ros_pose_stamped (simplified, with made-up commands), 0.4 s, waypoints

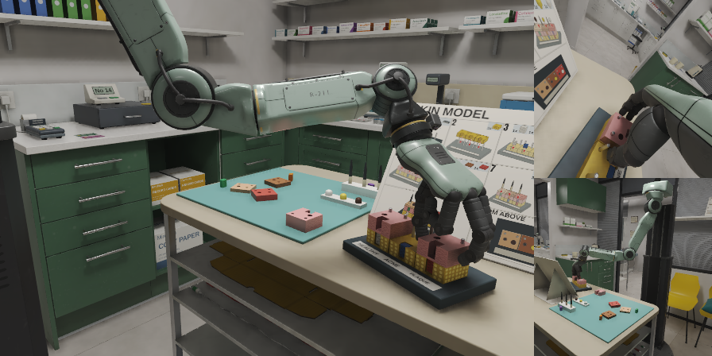R 412 -492 78, 1 -1 -100, -35 -94 0, 71, tips 20 11 149, 31 101 150, 8 101 150, -13 49 72. Base. Camera -218 -681 347, 71 65 -27, 67 -74 1
pose: {position: {x: 0.4122, y: -0.4923, z: 0.0782}, orientation: {x: 0.984, y: -0.176, z: 0.005, w: 0.003}}
gripper: {position: 0.0706}
thumb: {thumb_x: 0.0197, thumb_y: 0.0113, thumb_z: 0.1486}
index: {index_x: 0.0308, index_y: 0.1010, index_z: 0.1500}
middle: {middle_x: 0.0084, middle_y: 0.1009, middle_z: 0.1499}
ring: {ring_x: -0.0134, ring_y: 0.0495, ring_z: 0.0718}
base: {forward: 0.0000, left: 0.0000, turn_left: 0.000}

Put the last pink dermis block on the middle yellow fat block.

pose: {position: {x: 0.4123, y: -0.4924, z: 0.0831}, orientation: {x: 0.985, y: -0.175, z: 0.003, w: -0.001}}
gripper: {position: 0.0744}
thumb: {thumb_x: 0.0198, thumb_y: 0.0083, thumb_z: 0.1486}
index: {index_x: 0.0308, index_y: 0.1032, index_z: 0.1500}
middle: {middle_x: 0.0084, middle_y: 0.1033, middle_z: 0.1499}
ring: {ring_x: -0.0134, ring_y: 0.0485, ring_z: 0.0788}
